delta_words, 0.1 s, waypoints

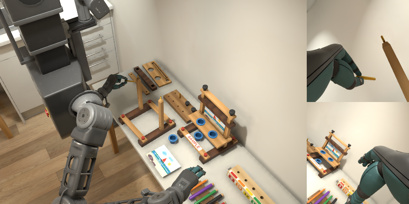R 95 994 511, 26 91 32, 57 -41 71, 96, tips 15 -12 123, 21 106 124, 4 106 125, -13 107 122. L -198 1151 1230, 70 44 56, -18 87 -46, 0, tips 15 -38 124, 16 -56 125, 7 -45 64, -10 -42 57. Base. Camera 1366, -2 73 68, 100 3 0

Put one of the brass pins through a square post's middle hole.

R right 0 tipaway 0t500500500r500500500 L left 7 down 16 near 20 tipnear 6 ccw 6 tipright 5 open 1t500492498i501506498m500500500r500501501 B500500500
